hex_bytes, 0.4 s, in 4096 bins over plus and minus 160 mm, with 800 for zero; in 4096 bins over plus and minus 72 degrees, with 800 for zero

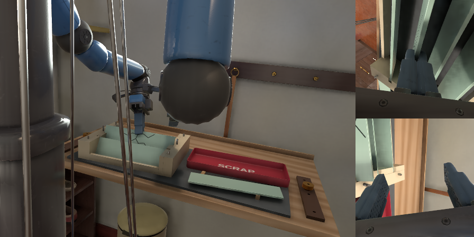R 6 206 868, -4 54 84, -3 -84 54, 81. L -108 298 899, 11 84 -53, 23 50 83, 4. Base. Camera 390, 2 26 97, 100 -9 0

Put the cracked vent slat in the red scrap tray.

80080080080080080024270977B5177FF7EE7D0FFF800800800
